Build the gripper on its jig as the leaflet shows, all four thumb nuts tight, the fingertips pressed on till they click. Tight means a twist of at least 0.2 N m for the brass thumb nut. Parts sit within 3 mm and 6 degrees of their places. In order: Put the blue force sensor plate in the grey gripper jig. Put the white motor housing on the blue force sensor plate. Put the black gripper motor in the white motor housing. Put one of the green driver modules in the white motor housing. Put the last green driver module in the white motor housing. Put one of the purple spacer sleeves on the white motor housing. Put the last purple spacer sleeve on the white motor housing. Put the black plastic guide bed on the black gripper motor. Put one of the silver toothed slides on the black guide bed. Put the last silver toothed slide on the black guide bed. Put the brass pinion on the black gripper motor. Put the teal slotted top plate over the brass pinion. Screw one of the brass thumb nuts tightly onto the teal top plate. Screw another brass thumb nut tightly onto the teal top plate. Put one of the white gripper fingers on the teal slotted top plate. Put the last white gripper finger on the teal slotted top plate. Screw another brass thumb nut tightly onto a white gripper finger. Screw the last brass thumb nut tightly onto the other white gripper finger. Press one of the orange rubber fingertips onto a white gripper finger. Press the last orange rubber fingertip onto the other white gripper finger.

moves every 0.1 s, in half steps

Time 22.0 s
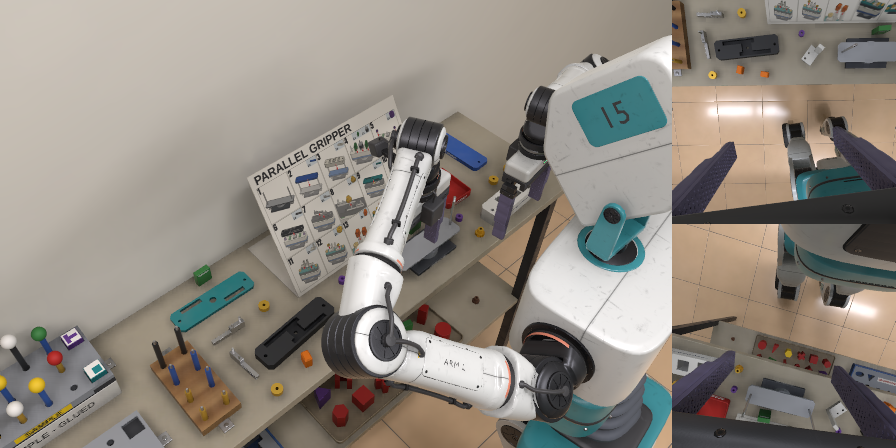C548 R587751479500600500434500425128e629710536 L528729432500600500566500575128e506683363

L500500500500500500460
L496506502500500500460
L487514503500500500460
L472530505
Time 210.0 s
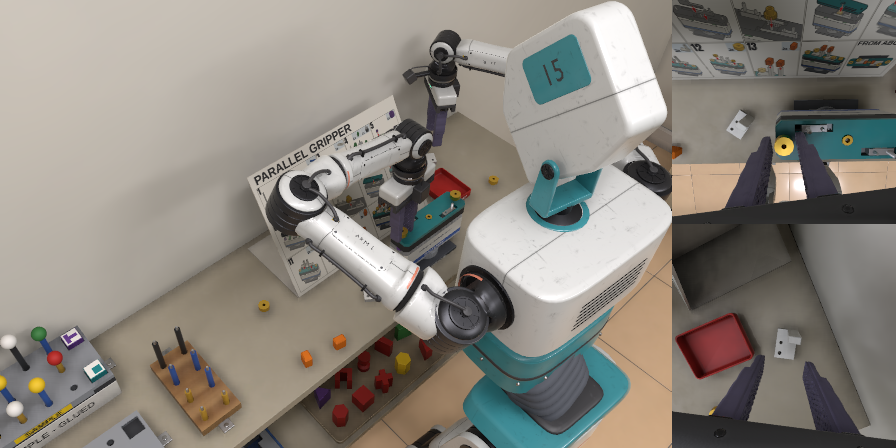C548 R561790586500600500486500599052e627722549 L533779492500600501557500582031e482699439

L500500500501384498500e509476496
L500500500501384498500
L500500500501382498500
L500500500500408500500
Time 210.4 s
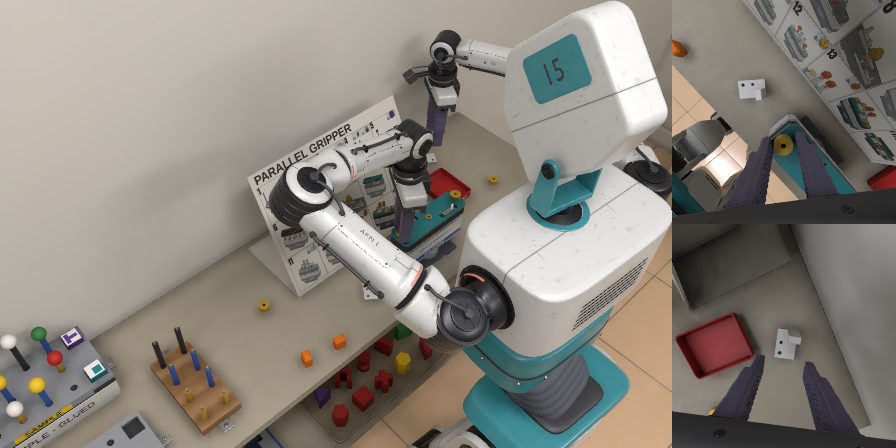C548 R561790586500600500486500599052e627722549 L533779492500600501473499596031e484694438

L500498500500456500500e507486499
hold
L500500500
hold
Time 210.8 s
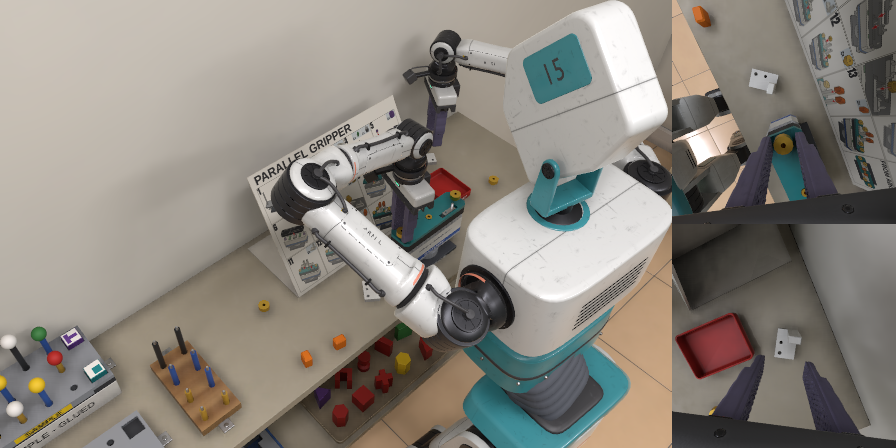C548 R561790586500600500486500599052e627722549 L533779492500600501455499589031e485692438

L500500500500500500469
hold
L500500500
hold
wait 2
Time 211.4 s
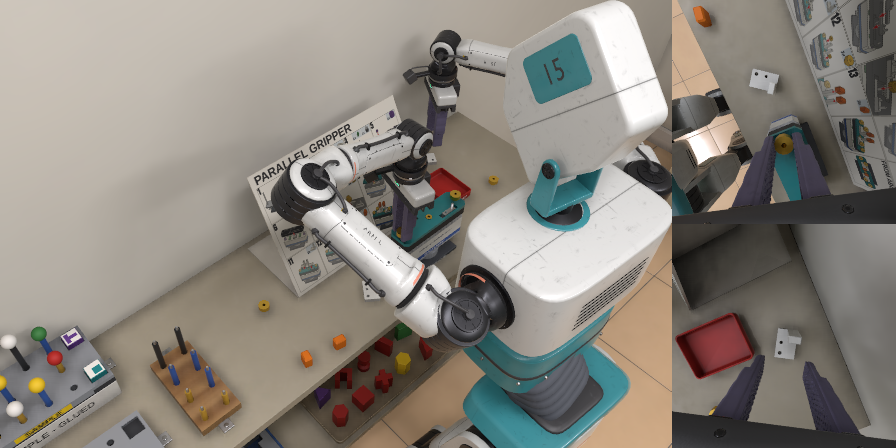C548 R561790585500600500486500599052e627722549 L533779492500600501454499589023e485692438

L499500502500528500500
L499500502500574500500
L499500502500606500500e490522502
L499500502500616500500
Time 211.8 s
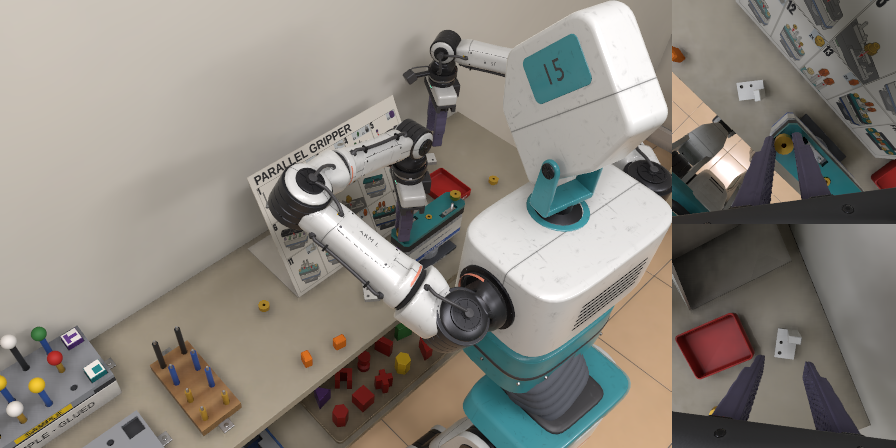C548 R561790586500600500486500599052e627722549 L533779492500600501500499600023e483695438

L499500502500618500500
L499500502499618502500e491522504
L499500502499618502500
L499500502500618500500
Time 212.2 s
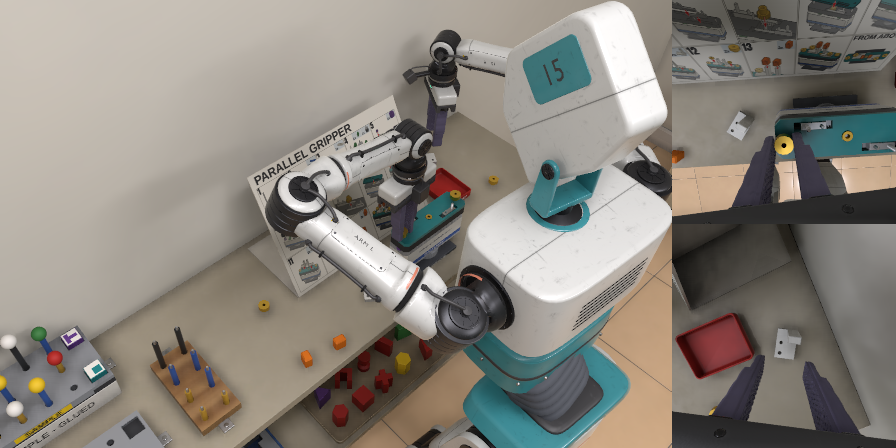C548 R561790585500600500486500599052e627722549 L533779492500600501577500564023e481701439

L499500502500618500500e495518504
L499500502502618501500
L499500502502618501500
L501500503502618501500e496516503
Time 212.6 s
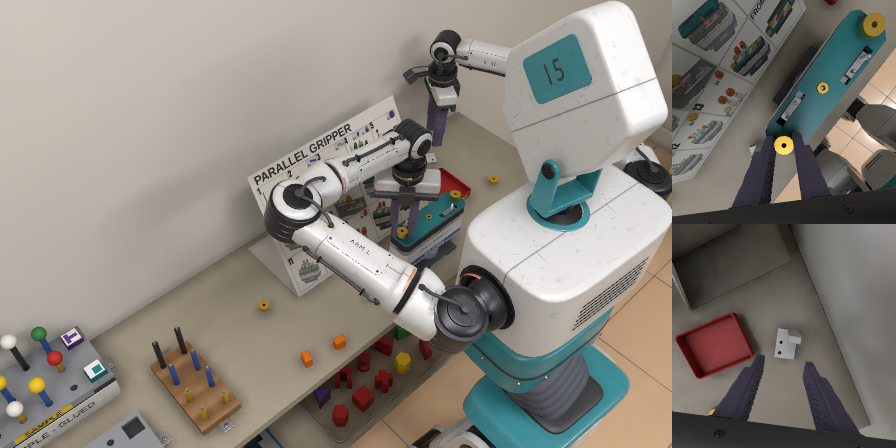C548 R561790586500600500486500599052e627722549 L533779492500600501598500480023e480706440

L501500503502618501500
L501500503502618501500
L501500503502618501500
L501500503502618501500e500512504
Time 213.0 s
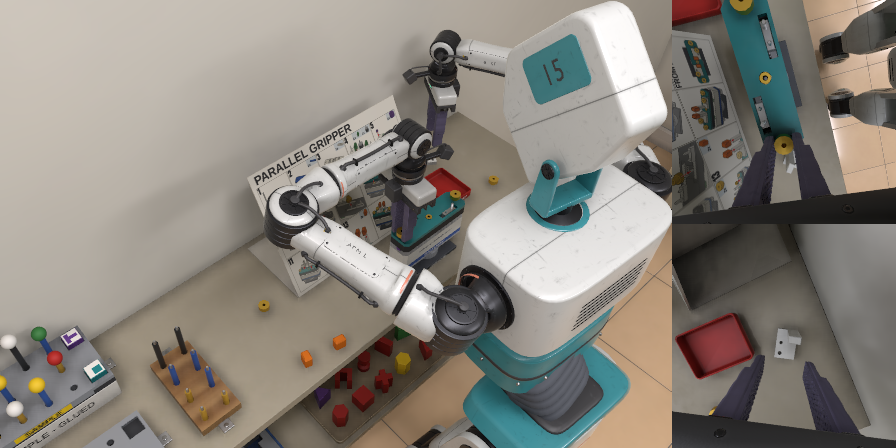C548 R561790585500600500486500599052e627722549 L533779492500600500547500412023e479710440

L501500503502618501500
L502500501502618501500
L502500501502618501500e497514501
L502500501502618501500
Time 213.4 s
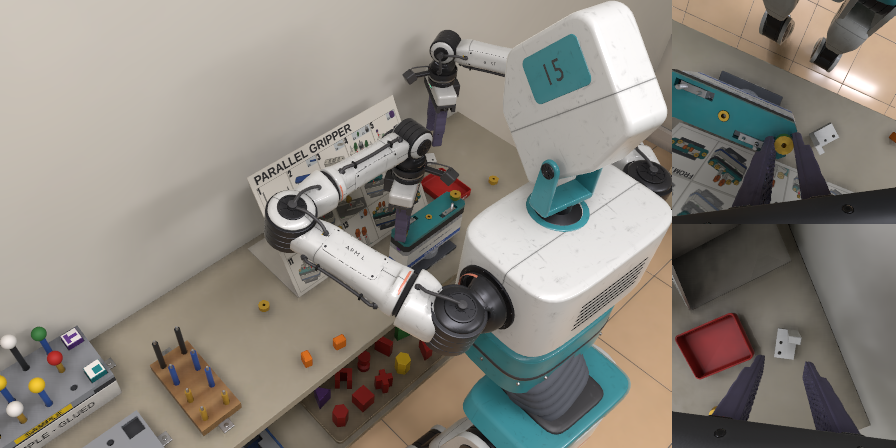C548 R561790586500600500486500599052e627722549 L533779492500600500461500408023e478713441

L502500501500616500500
L502500501500616500500e497510501
L502498501500618500500
L500498500500618500500
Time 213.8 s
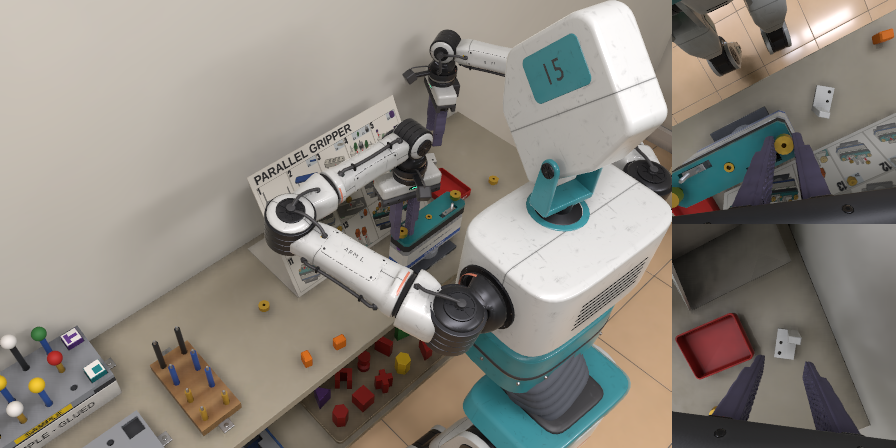C548 R561790586500600500486500599052e627722549 L533779492500600501404500472023e478716441

L500498500500618500500e501512503
L500498500500618500500
L500498500500592500500
L500498500500544500500
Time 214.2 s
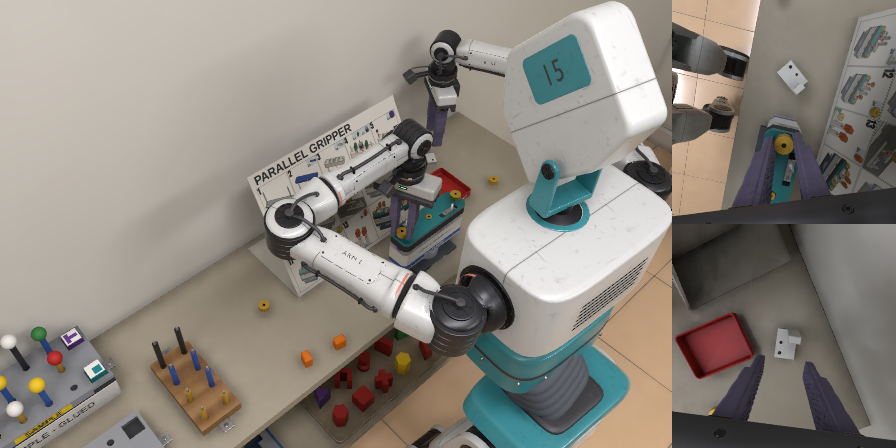C548 R561790586500600500486500599052e627722549 L533779492500600501414500550023e478719442

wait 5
L500496500
hold
hold
L500496500500500500510
L500496500500500500508
hold
hold
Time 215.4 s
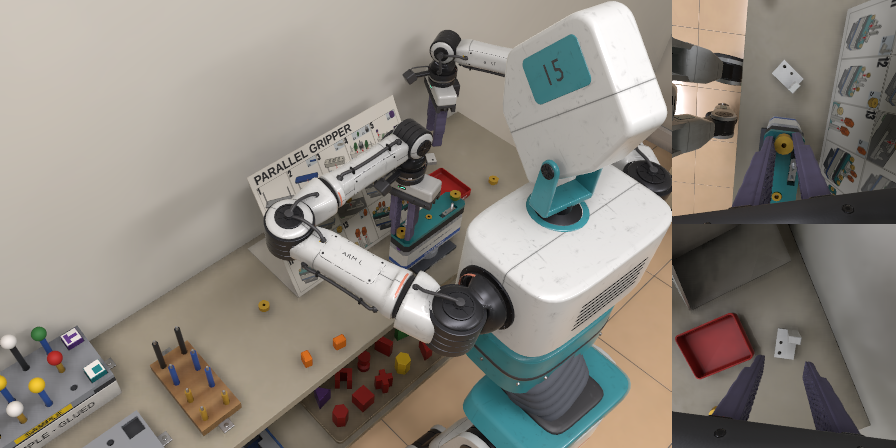C548 R561790586500600500486500599052e627722549 L533779492500600501416500554023e478719442

hold
hold
L500502500500476500500e499490497
L500502500500430500500
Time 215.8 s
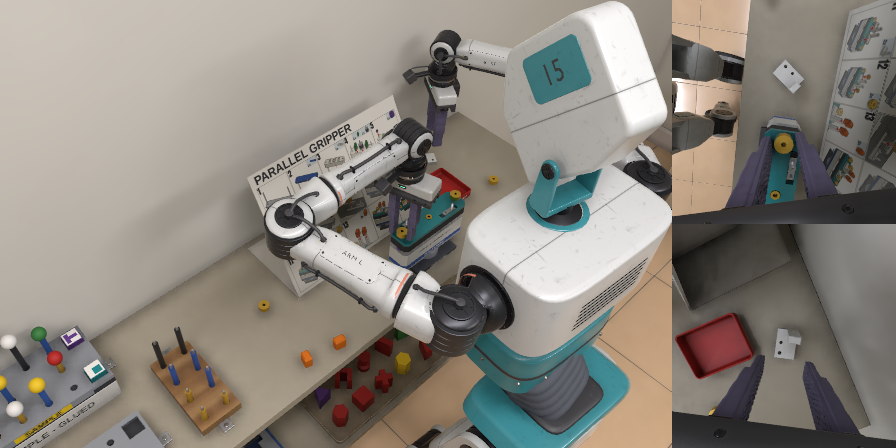C548 R561790586500600500486500599052e627722549 L533779492500600501412500548031e478718442

L500502500500400500500
L501502498500390500500
L500502500500390500500e501486498
L500502500501390498500
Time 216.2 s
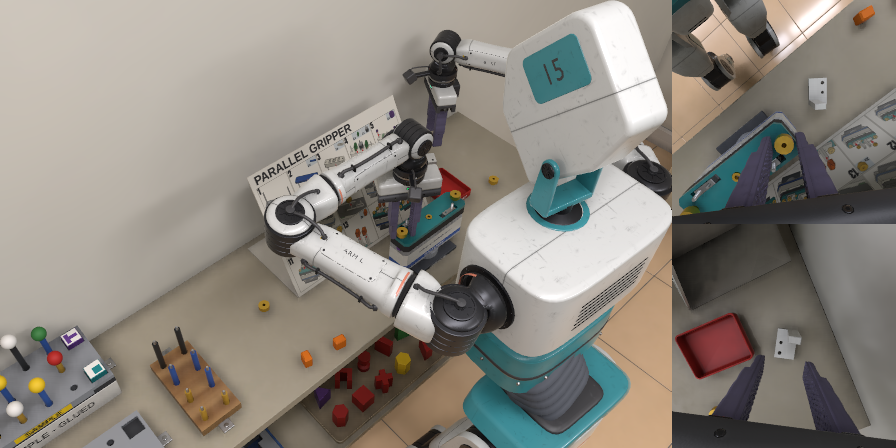C548 R561790586500600500486500599052e627722549 L533779492500600501404500472031e478716441

L500500500501388498500
L500500500500388500500e503486499
L500500500500390500500
L500498500500390500500
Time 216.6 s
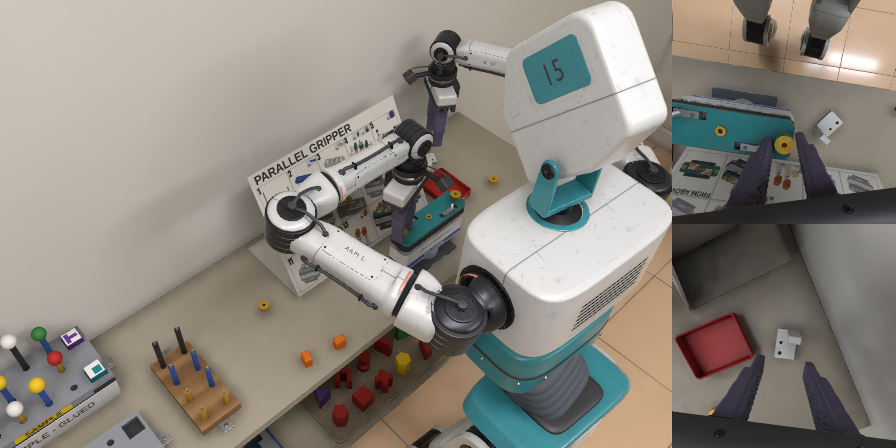C548 R561790586500600500486500599052e627722549 L533779492500600501457501410031e478713441

L500500500498388499500e500482496
L500500500499388497500
L500500500500390500500
L500500500500390500500e502484496
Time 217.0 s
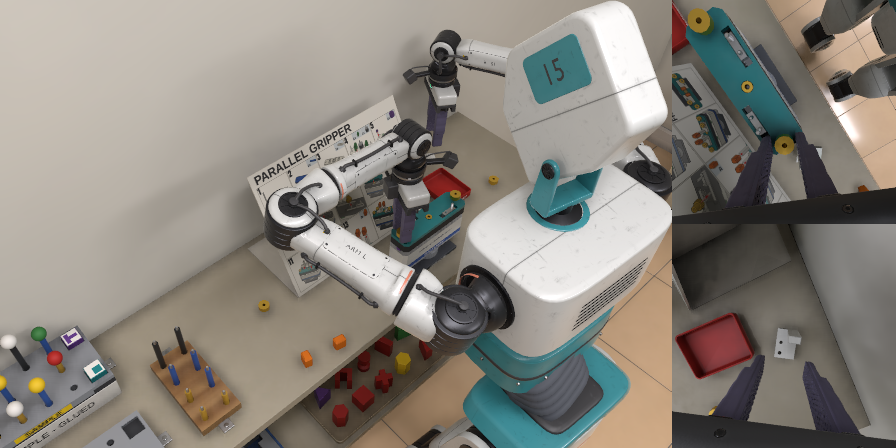C548 R561790586500600500486500599052e627722549 L533779492500600501538501408031e479710440

L500500500500390500500
L500500500500388500500
L500500500500388500500e505480498
L500500500500390500500
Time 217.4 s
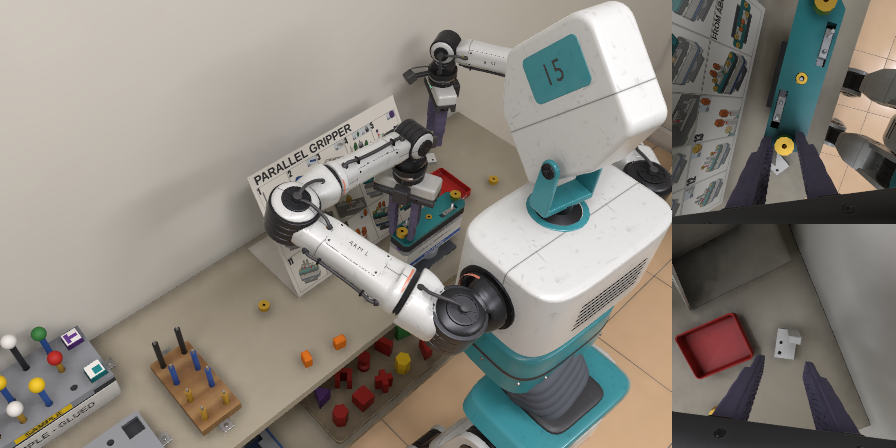C548 R561790586500600500486500599052e627722549 L533779492499600501594501467031e480706440

L500498500501390498500
L500500500501388498500e505480496
L500500500500414500500
L500500500498460499500
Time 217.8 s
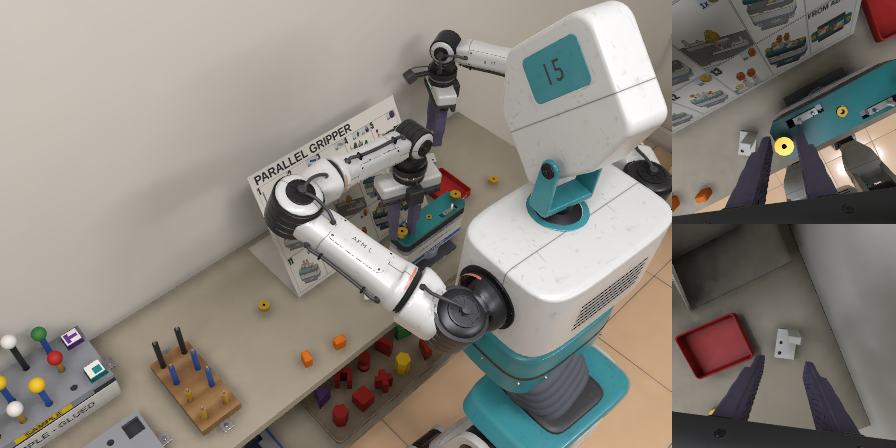C548 R561790586500600500486500599052e627722549 L533779492499600501591500541031e481702439

L500500500
L500500500500498500500
hold
hold
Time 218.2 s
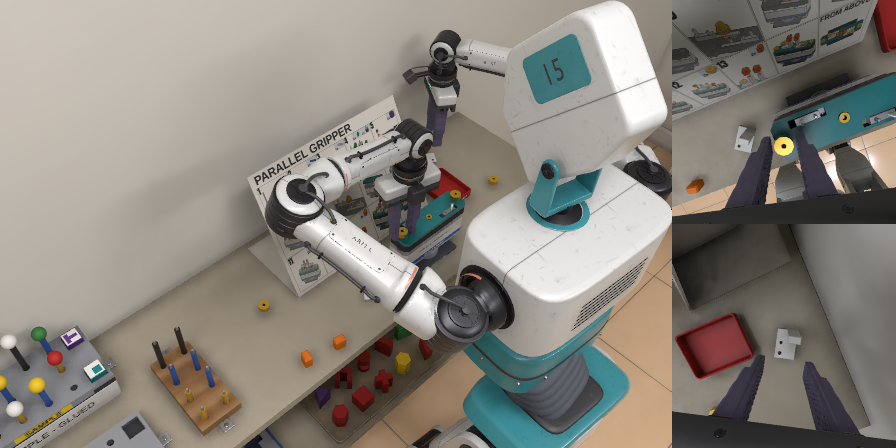C548 R561790586500600500486500599052e627722549 L533779492500600501589500546031e481702440

L500500500500502500469
hold
hold
hold
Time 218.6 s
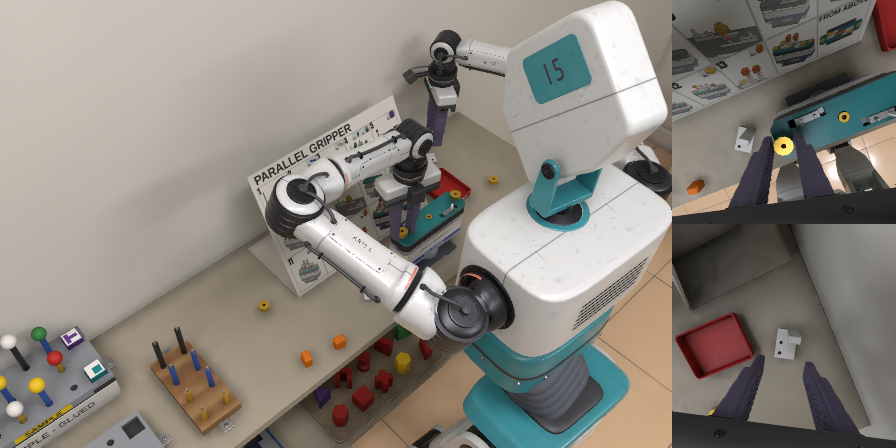C548 R561790586500600500486500599052e627722549 L533779492500600501589500545023e481702439

hold
hold
L500500500500524500500
L500500500500568500500
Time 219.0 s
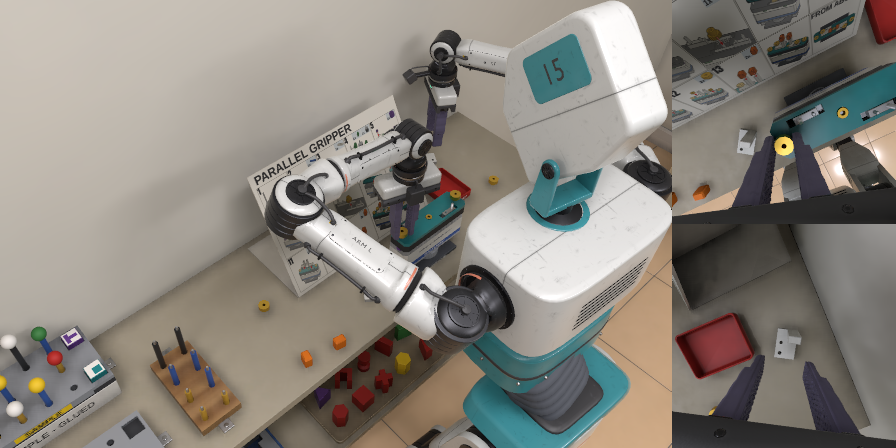C548 R561790586500600500486500599052e627722549 L533779492500600501595500532023e481703439

L500500500500600500500e496516503
L500500500500610500500
L500500500500610500500
L500500500500610500500e498514504
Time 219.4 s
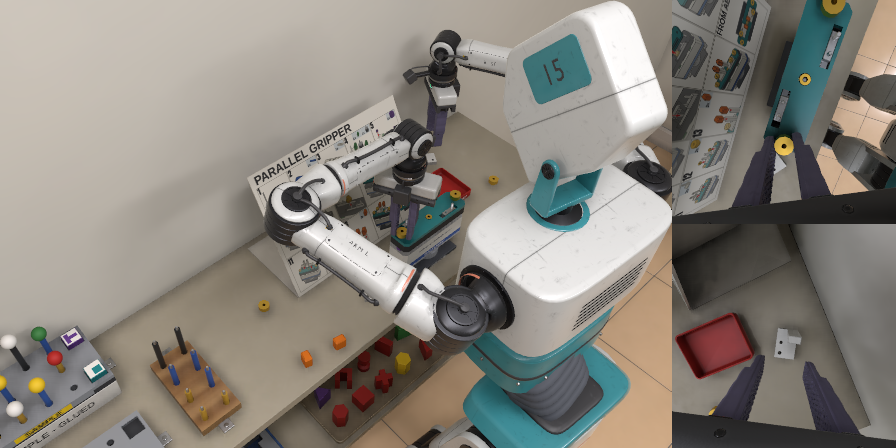C548 R561790586500600500486500599052e627722549 L533779492500600501588500453023e479707440

L500500500500610500500
L500500500500610500500
L500500500500610500500e498516504
L500500500500612500500
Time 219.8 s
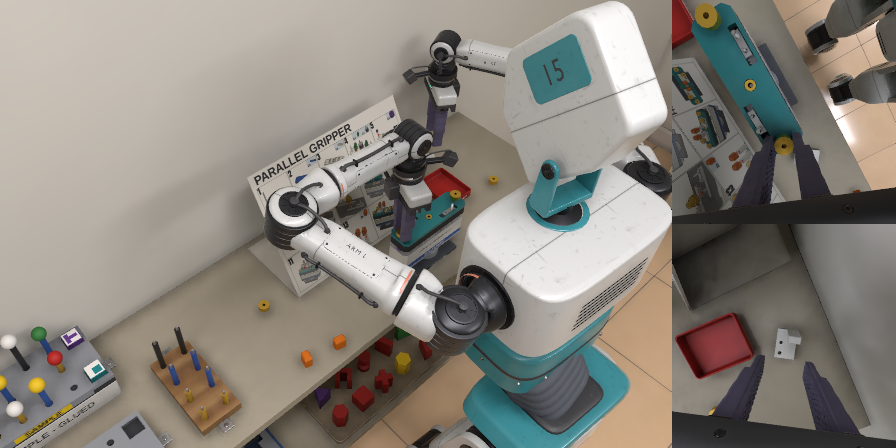C548 R561790586500600500486500599052e627722549 L533779492500600501524501403023e479710440

L500500500500612500500
L499500502500610500500e499508502
L499500502502610501500
L499500502502610501500
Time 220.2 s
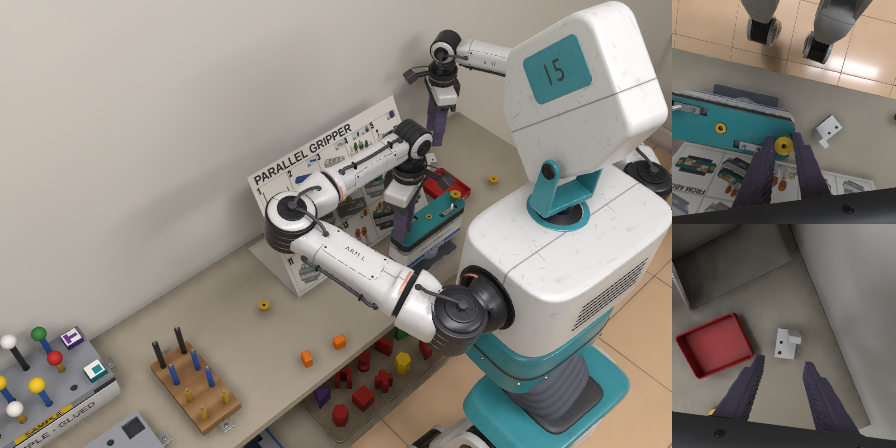C548 R561790585500600500486500599052e627722549 L533779492500600501445501417023e478713441

L499498502502606501500
L499498502502598501500
L499498502500586500500e501506503
L499498502500576500500
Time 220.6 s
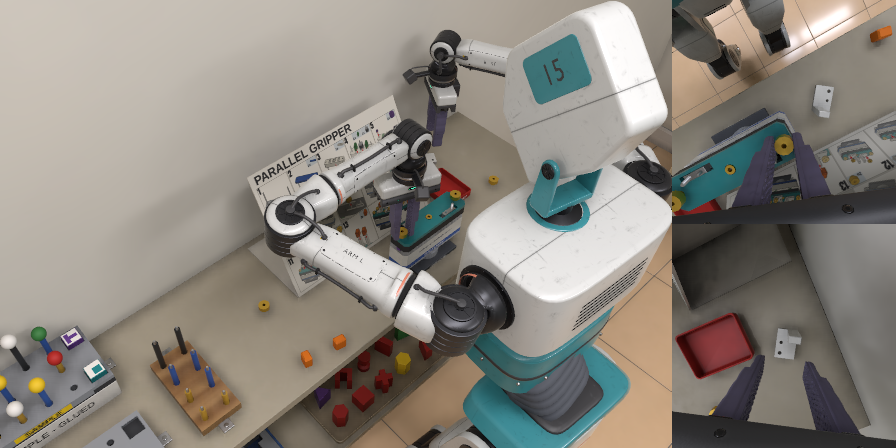C548 R561790585500600500486500599052e627722549 L533779492500600500404500470023e478716441

L499498502502564501500
L499498502502552501500
L500498500500538500500
hold
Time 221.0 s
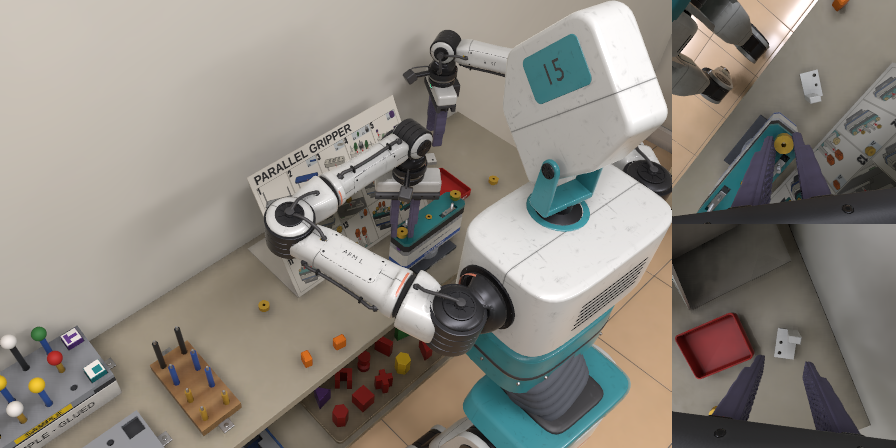C548 R561790586500600500486500599052e627722549 L533779492500600501400500503024e478718442

L501500498500506500500
hold
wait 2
L500500500500500500527
hold
